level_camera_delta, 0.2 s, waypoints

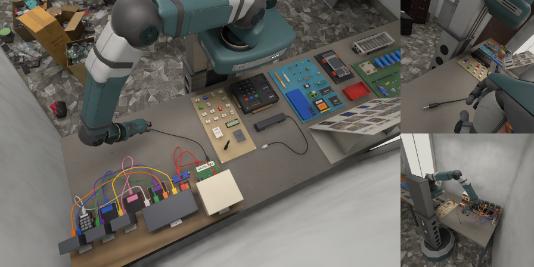R -220 779 320, -6 99 12, 89 -1 45, 7, tips 18 31 107, 18 63 108, 6 43 74. Base. Camera 1690, 3 93 38, 100 -3 0

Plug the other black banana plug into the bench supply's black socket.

R500500499500500501499t500500500i500500500m500500499 B500500500
